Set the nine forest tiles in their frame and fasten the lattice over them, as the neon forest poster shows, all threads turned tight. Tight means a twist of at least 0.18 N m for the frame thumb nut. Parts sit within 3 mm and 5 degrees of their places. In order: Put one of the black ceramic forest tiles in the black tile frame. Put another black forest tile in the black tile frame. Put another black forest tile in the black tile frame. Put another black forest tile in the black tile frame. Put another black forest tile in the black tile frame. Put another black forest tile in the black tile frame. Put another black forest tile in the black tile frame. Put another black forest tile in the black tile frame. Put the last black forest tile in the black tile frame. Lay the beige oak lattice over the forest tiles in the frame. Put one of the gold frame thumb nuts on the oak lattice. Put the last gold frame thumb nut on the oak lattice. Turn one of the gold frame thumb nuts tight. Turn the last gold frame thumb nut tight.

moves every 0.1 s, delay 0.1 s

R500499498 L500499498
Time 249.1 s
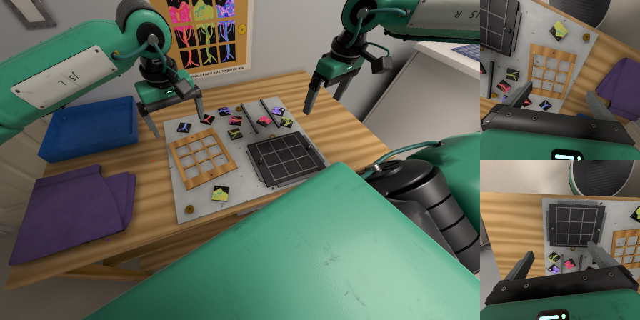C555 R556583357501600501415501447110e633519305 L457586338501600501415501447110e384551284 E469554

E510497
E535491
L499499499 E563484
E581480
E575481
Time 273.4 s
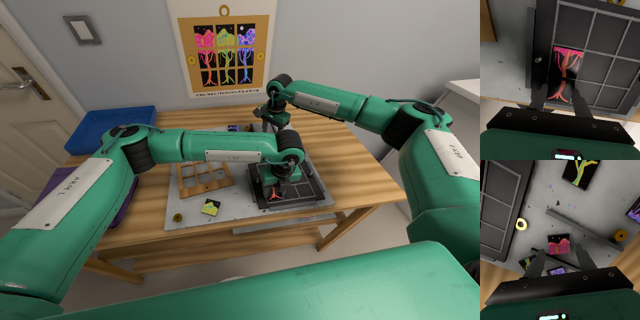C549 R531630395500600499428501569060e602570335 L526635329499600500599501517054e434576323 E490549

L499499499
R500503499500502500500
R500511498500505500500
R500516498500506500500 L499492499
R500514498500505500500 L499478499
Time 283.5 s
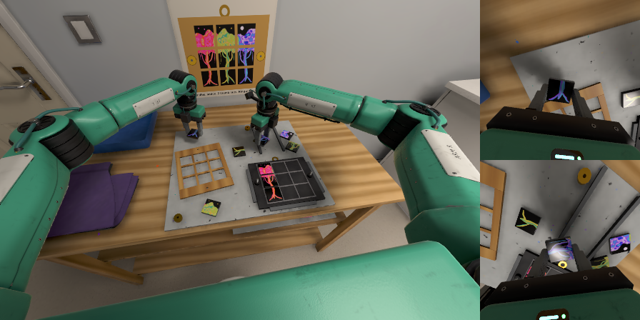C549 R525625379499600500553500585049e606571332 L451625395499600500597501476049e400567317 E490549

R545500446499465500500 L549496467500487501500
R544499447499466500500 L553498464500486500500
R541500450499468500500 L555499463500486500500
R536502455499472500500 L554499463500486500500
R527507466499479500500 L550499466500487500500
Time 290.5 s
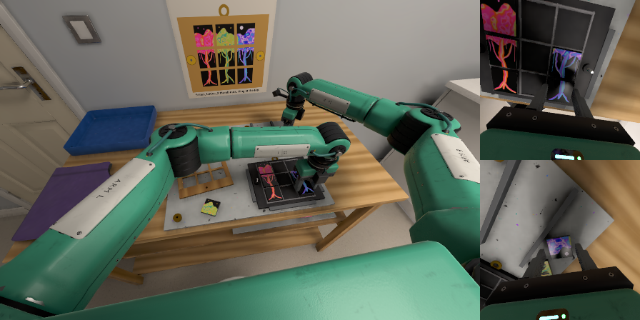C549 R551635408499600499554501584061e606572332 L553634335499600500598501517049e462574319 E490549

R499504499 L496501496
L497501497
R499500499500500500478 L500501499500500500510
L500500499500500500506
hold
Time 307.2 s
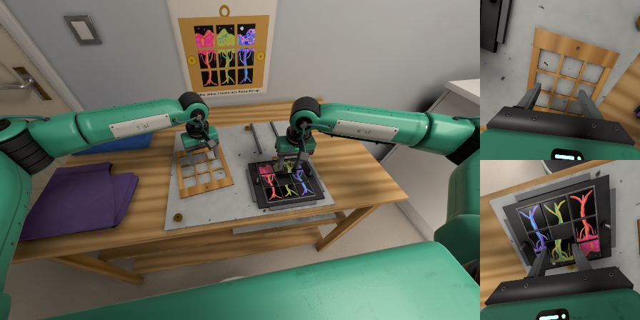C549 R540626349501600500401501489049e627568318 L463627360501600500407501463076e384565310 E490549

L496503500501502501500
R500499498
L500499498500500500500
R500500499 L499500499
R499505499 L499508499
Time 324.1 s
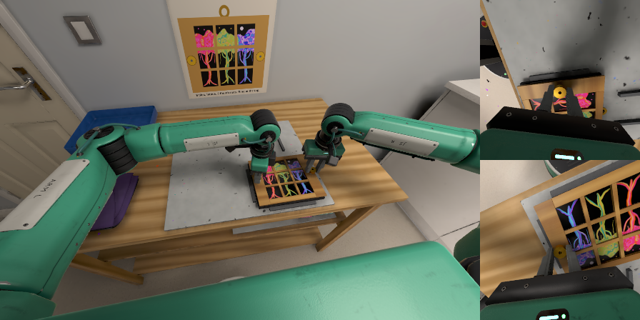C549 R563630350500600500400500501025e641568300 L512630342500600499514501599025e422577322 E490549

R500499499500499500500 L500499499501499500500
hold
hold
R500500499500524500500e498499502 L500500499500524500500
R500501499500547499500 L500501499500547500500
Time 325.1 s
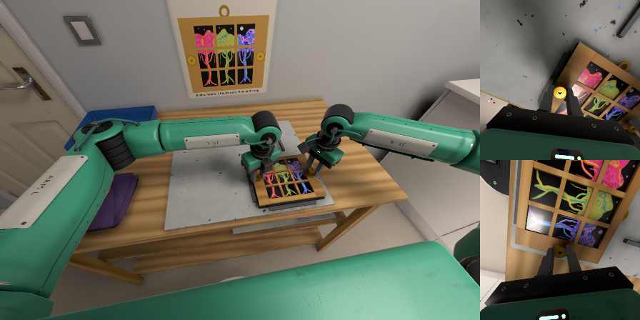C549 R563630350500600499451500587025e641568301 L512630342499600500592501538024e422573323 E490549

R500501499500556499500 L499501498499557500500
R500501499500557499500e498500502 L499501498499556500500
R500501499499557499500 L499501498500556500500
R499501499499557500500 L499501498500556500500
R499501499499556500500 L499501499499556500500
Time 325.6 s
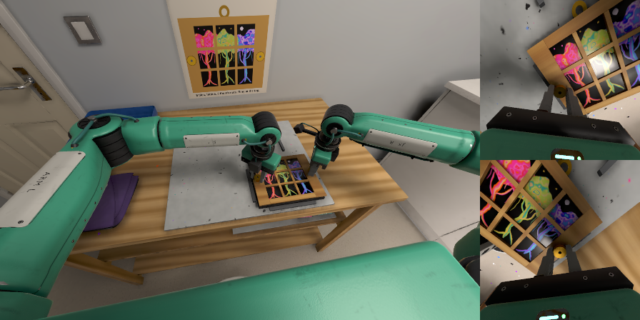C549 R563631350500600500550501587025e641569301 L512630342500600501580501440024e422570323 E490549

R499501499500556499500 L499501499499556500500
R499501499499557499500 L499501499499557500500
R499501499499557500500e498500502 L499501499500556500500
R499501499500556500500 L499501499500556500500
R499501499500556500500 L499501499499556500500
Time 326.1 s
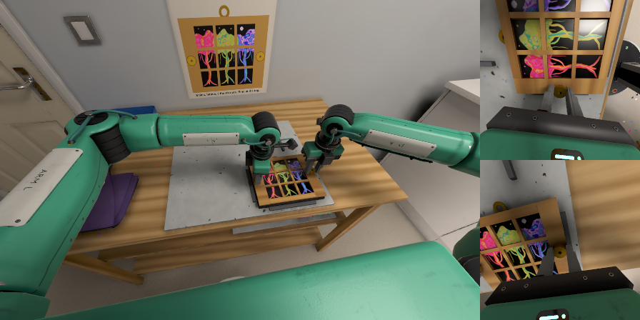C549 R563631350500600500600500501025e641570300 L512630342500600501488501401024e422568323 E490549

R500501499499557500500 L499501499499556500500
R500501499499557500500 L499501499499556500500
R500501500499556499500 L499501499500556500500
R500501500499556499500e498500503 L499501499500556500500
R499501499500557499500 L499501499499556500500
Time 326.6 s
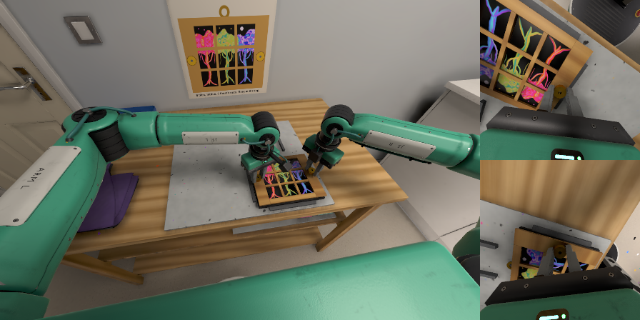C549 R563631350500600500552500414024e641571300 L512630342501600501408501460024e422566324 E490549

R499500499500557500500 L499501499499556500500
R499500499499553500500 L499501499499553500500
R499500499500533500500 L499501499500533500500
R499500500500512500500 L500501499500512500500
hold
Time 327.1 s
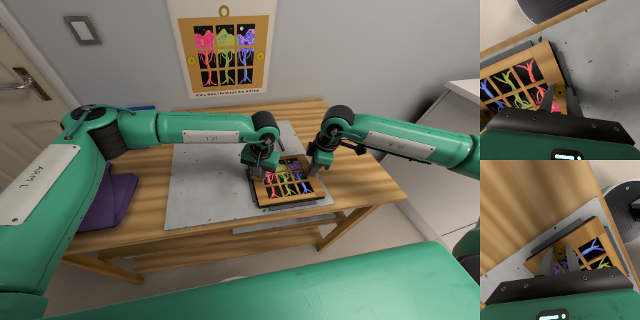C549 R563631350500600501473501404023e641572300 L512630342500600500408501539024e422565324 E490549

hold
R499499499500500500500 L499499499
hold
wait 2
R499499499500500500510 L499499499500500500510
L499499499500500500509
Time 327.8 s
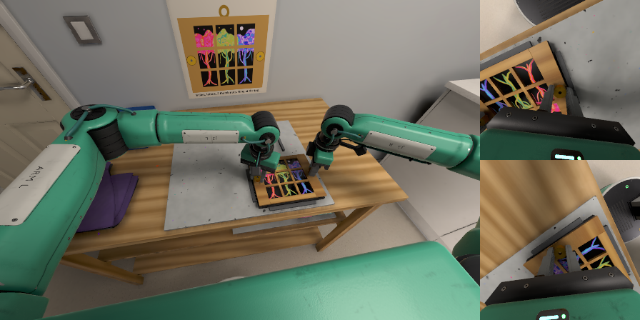C549 R563631350500600500472500404023e641572300 L512630342500600500408501539024e422565323 E490549

hold
hold
R500499499500498500500 L500499499500498500500
R500499499500480500500 L500500499500481500500
R499500499501458500500 L500501499501458500500
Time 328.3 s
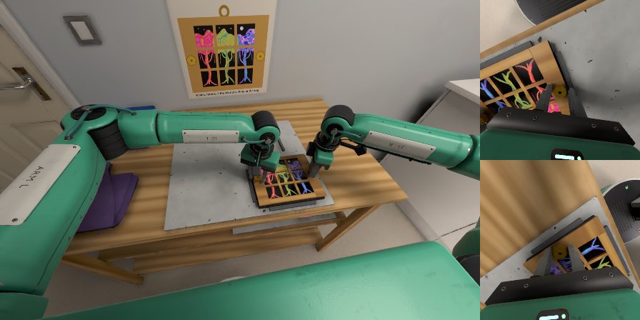C549 R563631350500600500477500403033e641572300 L512630342500600499406501535033e422565323 E490549

R498500499501446500500 L499501499501445500500
R499499499501443500500 L499500499501443500500
R499499499501442500500e499496502 L499499499500443500500
R499499499501442500500 L499499499500442500500
R499499499500442500500 L499499499501442500500
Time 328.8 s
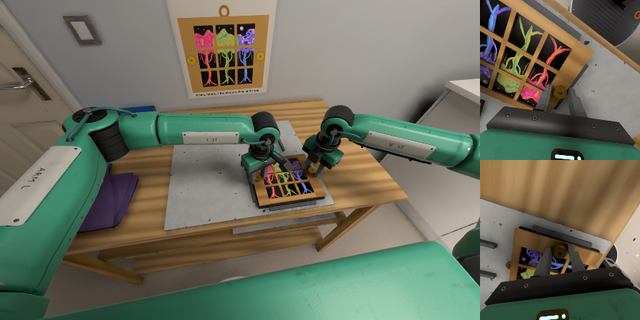C549 R563631350500600501570500428033e641571300 L512631342501600500420501440033e422566323 E490549

R499499499500442500500 L499499499501442500500
R499499499501442501500 L499499499501442500500
R500499499501442501500 L499500499500442500500
R500499499501443500500e500497501 L499499499500442500500
R499499499501443500500 L499499499501442501500
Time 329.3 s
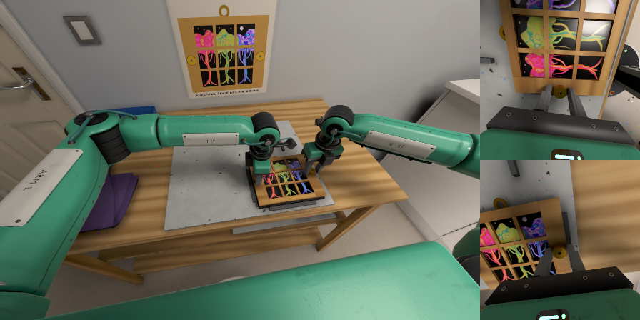C549 R563631350500600500596500527033e641571300 L512631342500600500514500401033e421568323 E490549

R499498499501442501500 L499499499501442501500
R499499498500442501500 L499499498501442500500
R500499499501442500500e499496502 L499499499501443500500
R499499499501442500500 L499499499500443500500
R499499499501442500500 L500499499500442500500
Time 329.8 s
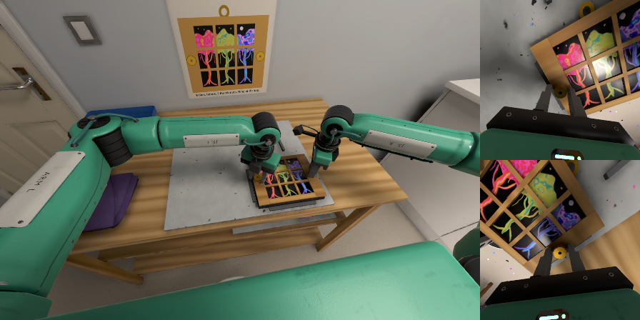C549 R563631350500600500523500597033e641570300 L512631342499600500594501465033e422570323 E490549

R499499498500442500500 L500499499501442500500
R500499499500442500500 L499499499501442501500
R500499499501443500500 L499500498500442501500
R499499499501443501500e500496501 L499500498500442500500
R499499499500444500500 L500499499501444500500
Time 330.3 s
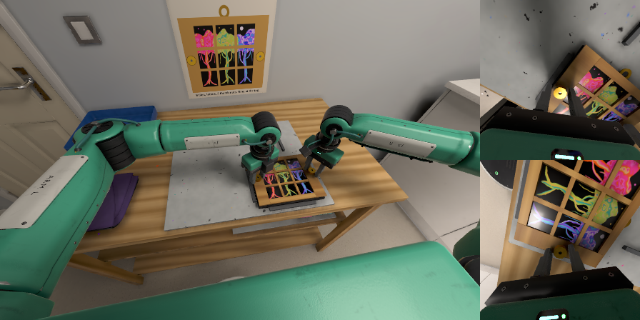C549 R563631349500600500426500567033e641569300 L512631342499600499575501566033e422573323 E490549

R499498499500461500500 L499498499501462500500
R499499499500484500500 L499499499500484500500
hold
R500499499500500500500
hold
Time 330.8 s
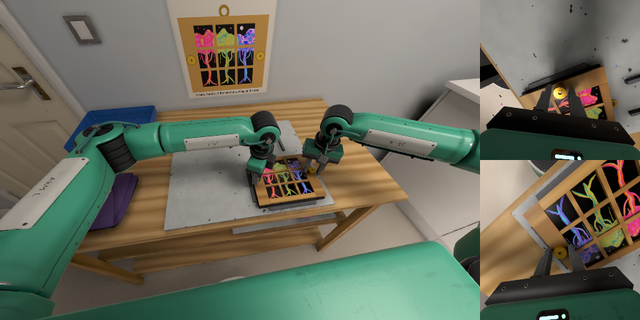C549 R563631350500600500404500527033e641568301 L512631342500600499539501592033e422575322 E490549

R499499499500500500482 L500499499500500500482
hold
hold
hold
R500499499500502500500 L499499499500502500500
R500499499500519500500 L499499499500520500500
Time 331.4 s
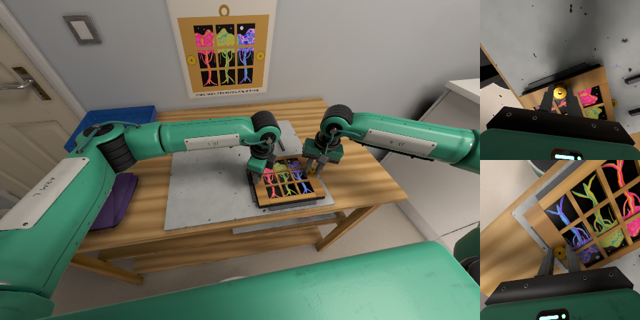C549 R563631350500600499404500527023e641568301 L512631342499600499539501592024e422575322 E490549

R499499499500542499500 L499499499500542500500
R499499499500555499500 L499499499500554500500
R499499499500558500500 L499499499500557499500
R499499499499557500500e500501500 L499499498499558499500
R499499499499557499500 L499499498500558500500
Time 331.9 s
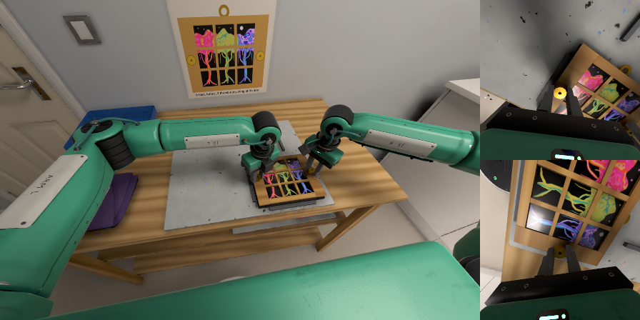C549 R563631350500600500446500584023e641569300 L512631342499600500590501543024e422573323 E490549

R499499499499558499500 L499499498500558500500
R499499499499558499500 L499499498499558500500
R499499499499558500500e498499502 L499499498499558500500
R499499499499558500500 L499499499499558500500
R499499499499558500500 L499500499500558499500
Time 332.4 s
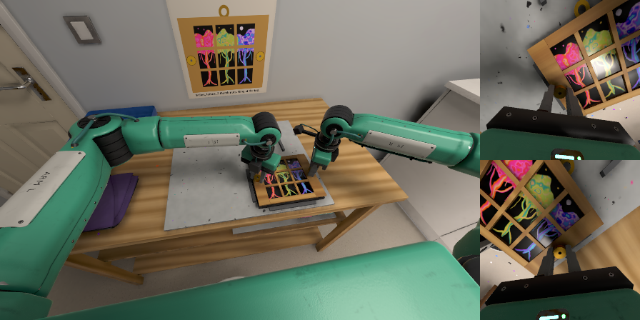C549 R562631350500600500548500588023e641570300 L512631342499600501581501441024e422570323 E490549

R499499499499558500500 L499500499500558499500
R499499499499558500500 L499500499499558500500
R499499499499558500500 L499499499499557500500
R499499499499558500500e498501502 L499499499500557500500
R499499499499558500500 L499499499500558500500
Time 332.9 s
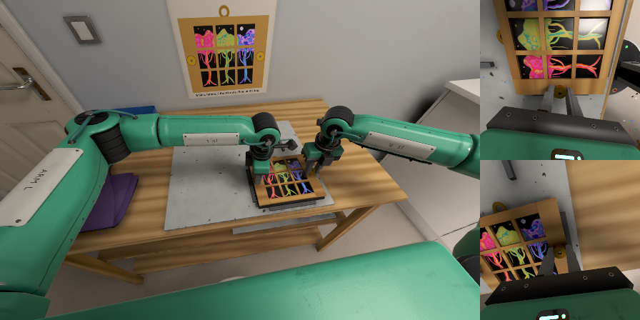C549 R563631350500600501600500500023e641571300 L512631342500600501488501401024e422567323 E490549

R500499499499558500500 L499500499500558500500
R500499499499557500500 L499500499499558500500
R500499499499557500500e498501502 L499500499499558500500
R500499499499558500500 L499499499499558500500
R500499499499558500500 L499499499500558499500
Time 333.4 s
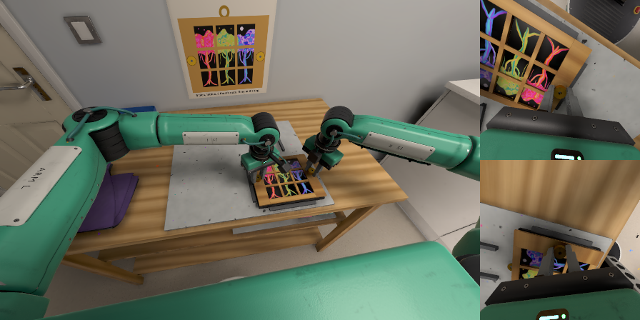C549 R563631350500600501549501413023e641572300 L512631342501600500407501463024e422566323 E490549

R500499499499556500500 L499500499500556499500
R500499499499539499500 L499499499500538500500
R500499499499516499500e499497503 L499499499500516500500
R500499499499503500500
hold
